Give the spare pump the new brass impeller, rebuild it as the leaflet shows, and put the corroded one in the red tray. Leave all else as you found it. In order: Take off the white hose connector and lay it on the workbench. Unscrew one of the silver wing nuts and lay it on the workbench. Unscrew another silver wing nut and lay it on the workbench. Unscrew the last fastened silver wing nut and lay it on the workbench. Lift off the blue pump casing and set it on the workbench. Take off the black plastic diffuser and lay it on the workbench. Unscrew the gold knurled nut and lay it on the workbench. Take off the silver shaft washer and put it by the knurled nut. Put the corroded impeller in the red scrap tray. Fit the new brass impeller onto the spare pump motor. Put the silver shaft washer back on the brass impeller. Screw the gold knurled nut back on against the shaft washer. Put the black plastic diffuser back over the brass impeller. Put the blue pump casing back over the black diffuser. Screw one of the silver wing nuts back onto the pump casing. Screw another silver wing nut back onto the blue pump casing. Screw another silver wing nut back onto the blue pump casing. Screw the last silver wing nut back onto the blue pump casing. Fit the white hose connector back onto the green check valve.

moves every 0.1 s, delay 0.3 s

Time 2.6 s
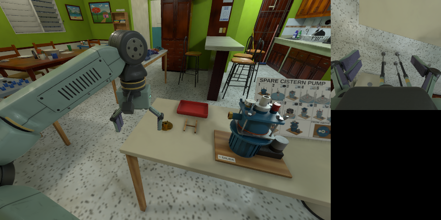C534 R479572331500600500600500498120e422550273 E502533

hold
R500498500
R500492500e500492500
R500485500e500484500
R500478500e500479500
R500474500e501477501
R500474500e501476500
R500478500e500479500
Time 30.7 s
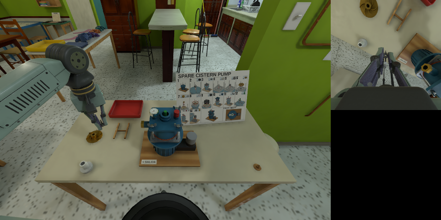C543 R434600331500600500583500555011e414557245 E500543

R488561496500491501500
R493556497500492501500
R497541499501494501500
R499529499501496500500
R500522499
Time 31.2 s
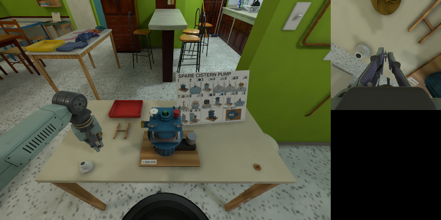C543 R425633328500600499573500568011e412573239 E500543

R500516500500499500500
R500509501
R500502500
hold
hold
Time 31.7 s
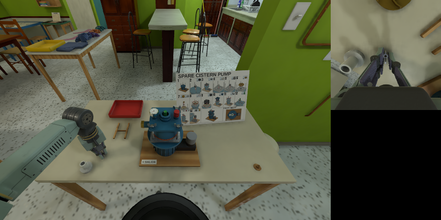C543 R424644327500600500570500571011e411579238 E500543

R500501500500500500514
R500501500500500500512
hold
hold
hold
hold
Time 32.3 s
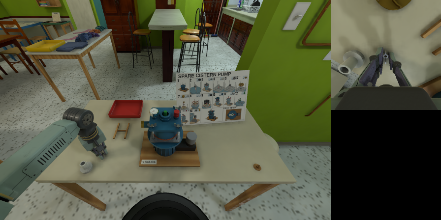C543 R424644327500600500570500571021e411579238 E500543

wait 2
R500488500
R500474500500501500504
R502456501500504500500
R505444502500508500500
R510437504500511500500
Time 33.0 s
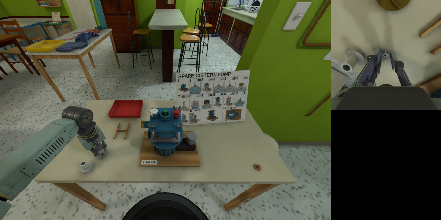C543 R424638327500600500570500571023e411576238 E500543

R515436505499511500500
R522438508499511500500
R530442511500512500500
R538447514500512499500
R544453516499511499505
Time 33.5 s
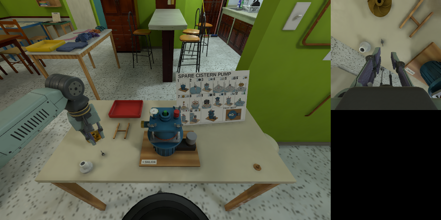C543 R431606330499600500582500557027e413559242 E500543

R551460518499511500500
R555466520500511500500
R559472521500512499500
R559479521500511499500e520480543
R561485522500511499500e523481544
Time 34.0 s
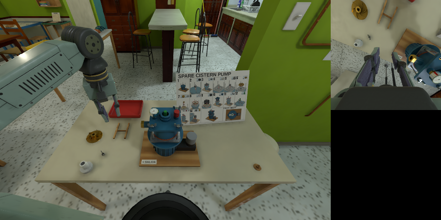C543 R456582339499600500592501539032e419546261 E500543

R562489521500511500500e526484545
R562493522500511500500e529488546
R563496522501512499505e532491546
R563500522501512499500e532504550
R559505521501510499500e533512550
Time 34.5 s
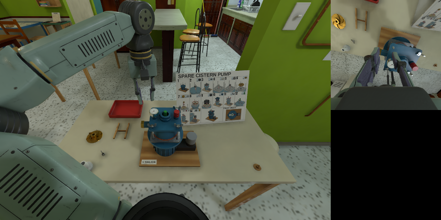C543 R488574351499600499598501519032e432536285 E500543

R543516516500508499496
R524524509501505500500
R509526503501502499500
R502522500
R499513501
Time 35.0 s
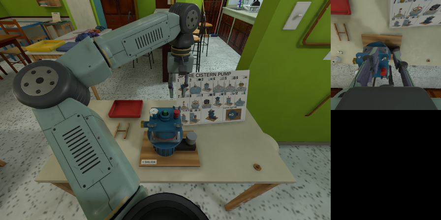C543 R514579360499600499600501502034e446540306 E500543

R499504500
hold
hold
R500500482
R498500467
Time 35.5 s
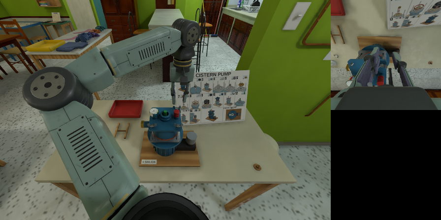C543 R515585360500600500600500501033e444543307 E500543

R489499481
R480499499
R475500507
R476501505
R493500509
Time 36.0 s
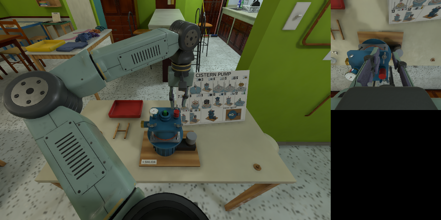C543 R511585354500600501600500501033e439543302 E500543

R513501516500500501500
R526501514
R525500503e517492513
R514499484
R503500472
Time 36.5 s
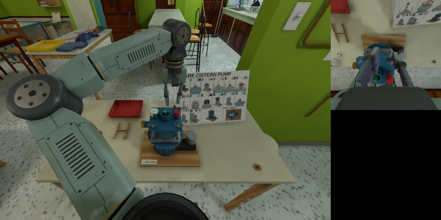C543 R511585359500600500600500501033e441544305 E500543

R492500483
R482499502
R475499509
R475501505
R493500509
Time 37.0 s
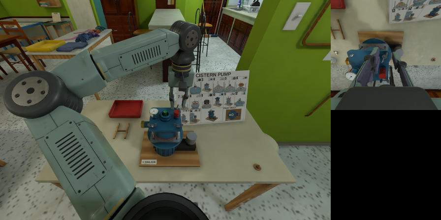C543 R511585353500600501600500501033e439543302 E500543

R514500516
R526501513
R524500502
R514499484
R502500472e491494487
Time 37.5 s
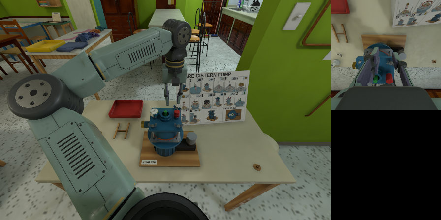C543 R511585359500600500600500501033e441544305 E500543

R491500483
R482499502
R475500509
R475501506
R493500509
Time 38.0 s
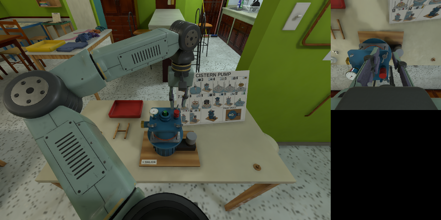C543 R511585353500600500600500501033e439543302 E500543

R514500516
R526501513
R524500502
R514499484
R503500472
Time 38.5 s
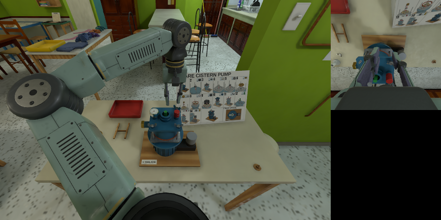C543 R511585359500600500600500501033e441544305 E500543

R491500484
R482500501
R475500508
R475500505
R492500509e501499500
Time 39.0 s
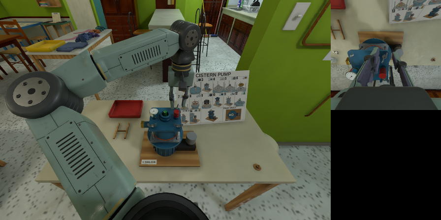C543 R511585353500600501600500501033e439544302 E500543

R514500516
R526500513
R524500503
R514500484
R503500471
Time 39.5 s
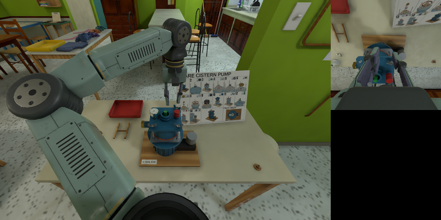C543 R511584359500600500600500501033e441544305 E500543

R492499483
R482499503
R475500509
R475501505
R493500509
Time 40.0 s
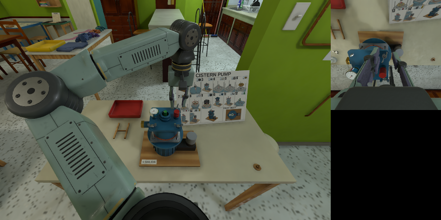C543 R511584353500600501600500501033e439544302 E500543

R513500517
R526501513
R525500503e516492512
R514499484
R502500471
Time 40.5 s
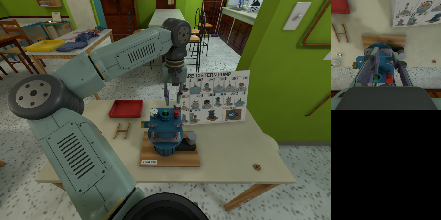C543 R511585359500600499600500501033e441544305 E500543

R491500484
R482500502
R475500508
R475500505
R493500509
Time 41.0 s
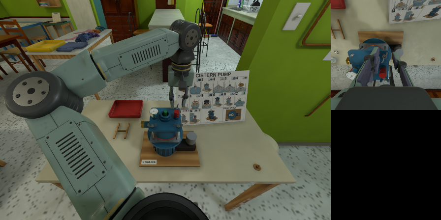C543 R511584353500600500600500501033e439544302 E500543

R514500517
R526501514
R525500506
R514499500
hold
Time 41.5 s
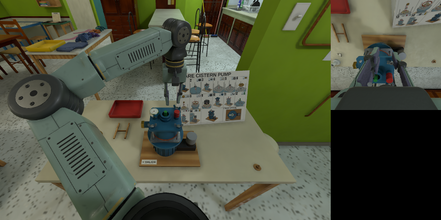C543 R511585359500600500600500501033e441544305 E500543

hold
hold
R500500483
R498500470e488495484
R491500482
R482500502
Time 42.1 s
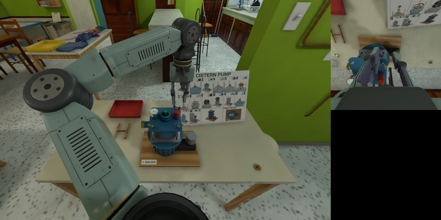C543 R515584358500600500600500501033e443544306 E500543

R475500509
R475500506
R493500509
R514500516
R526500513
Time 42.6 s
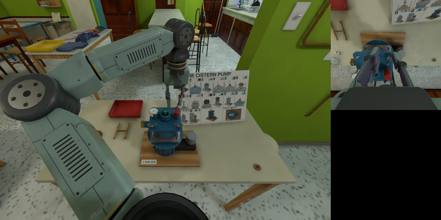C543 R507584354501600500600499501034e436545300 E500543

R525500503
R514500484
R503500472
R492499483
R482499502
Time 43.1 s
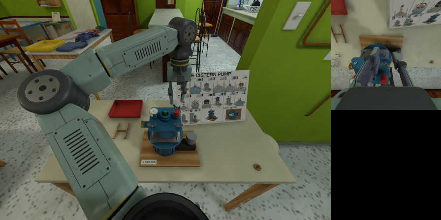C543 R514584358500600500600500501033e443543306 E500543

R475500509
R475501506e489502489
R493500509
R514500516
R526501513
